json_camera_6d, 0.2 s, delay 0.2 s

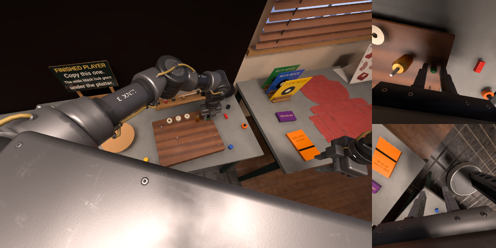R 490 144 493, 0 49 87, -41 80 -45, 39. L 132 -36 808, 0 49 87, 97 -21 12, 29. Base. Camera 752, 0 -49 -87
{"right": {"position": [0.490, 0.144, 0.493], "rotation": [0.913, 0.357, -0.198, -0.408, 0.795, -0.449], "gripper": 0.039}, "left": {"position": [0.132, -0.036, 0.808], "rotation": [-0.238, -0.847, 0.476, 0.971, -0.206, 0.119], "gripper": 0.029}, "base": [0.000, 0.000, 0.000]}

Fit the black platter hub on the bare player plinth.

{"right": {"position": [0.490, 0.144, 0.493], "rotation": [0.913, 0.357, -0.198, -0.408, 0.795, -0.448], "gripper": 0.039}, "left": {"position": [0.130, -0.046, 0.791], "rotation": [-0.238, -0.846, 0.477, 0.971, -0.205, 0.120], "gripper": 0.029}, "base": [0.000, 0.000, 0.000]}
